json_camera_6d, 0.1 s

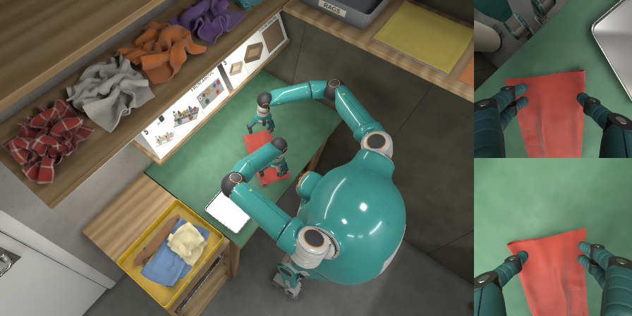R 117 -138 1682, -3 51 86, 98 -14 12, 77, tips 0 -47 146, 12 46 147, -12 46 147. L 164 71 1559, -2 51 86, -98 14 -11, 76, tips 0 46 146, 12 -47 147, -12 -47 147. Base. Camera 1422, 1 -51 -86
{"right": {"position": [0.117, -0.138, 1.682], "rotation": [-0.181, -0.850, 0.495, 0.983, -0.141, 0.118], "gripper": 0.077, "thumb": [0.000, -0.047, 0.146], "index": [0.012, 0.046, 0.147], "middle": [-0.012, 0.046, 0.147]}, "left": {"position": [0.164, 0.071, 1.559], "rotation": [0.172, 0.848, -0.501, -0.985, 0.136, -0.107], "gripper": 0.076, "thumb": [0.000, 0.046, 0.146], "index": [0.012, -0.047, 0.147], "middle": [-0.012, -0.047, 0.147]}, "base": [0.000, 0.000, 0.000]}

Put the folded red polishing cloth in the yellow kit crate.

{"right": {"position": [0.135, -0.138, 1.673], "rotation": [-0.034, -0.859, 0.511, 0.999, -0.016, 0.040], "gripper": 0.077, "thumb": [0.000, -0.049, 0.146], "index": [0.012, 0.045, 0.147], "middle": [-0.012, 0.046, 0.147]}, "left": {"position": [0.148, 0.063, 1.552], "rotation": [0.033, 0.862, -0.506, -0.999, 0.021, -0.030], "gripper": 0.077, "thumb": [0.000, 0.047, 0.146], "index": [0.012, -0.046, 0.147], "middle": [-0.012, -0.046, 0.147]}, "base": [0.000, 0.000, 0.000]}
